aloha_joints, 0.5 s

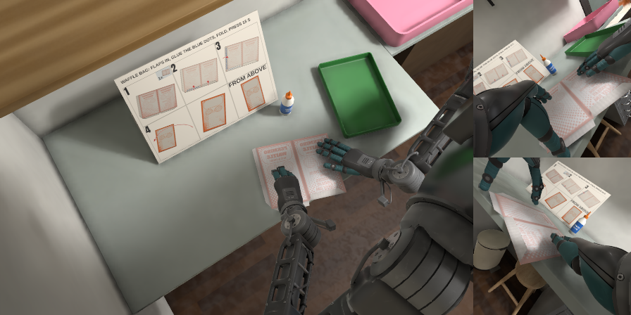R joints 8 34 -94 102 -44 -74 106, 217 -74 848, 19 0 -98, 98 4 19, 30, tips 55 104 74, 27 144 97, 4 153 102, -18 145 98. L joints 4 54 -68 116 -21 -28 57, 298 112 915, 16 -12 -98, -73 65 -20, 96, tips 15 12 123, 21 -105 124, 4 -107 125, -12 -106 122. Torso joints 671. Base. Camera 195 457 2070, 23 -27 -94, -76 -65 0
[0.065, 0.945, -1.188, 2.019, -0.364, -0.493, 0.997, 1.00, 0.015, 0.012, 0.123, 0.021, -0.105, 0.124, 0.004, -0.107, 0.125, -0.012, -0.106, 0.122, 0.140, 0.600, -1.637, 1.785, -0.769, -1.298, 1.842, 0.31, 0.055, 0.104, 0.074, 0.027, 0.144, 0.097, 0.004, 0.153, 0.102, -0.018, 0.145, 0.098, 0.671, 0.000, 0.000, 0.000]

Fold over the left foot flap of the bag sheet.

[0.053, 0.922, -1.182, 1.983, -0.384, -0.478, 1.004, 1.00, 0.015, 0.012, 0.123, 0.021, -0.105, 0.124, 0.004, -0.106, 0.125, -0.012, -0.106, 0.122, 0.141, 0.603, -1.632, 1.784, -0.723, -1.281, 1.830, 0.15, 0.055, 0.104, 0.074, 0.027, 0.144, 0.096, 0.004, 0.134, 0.119, -0.018, 0.145, 0.098, 0.671, 0.000, 0.000, 0.000]
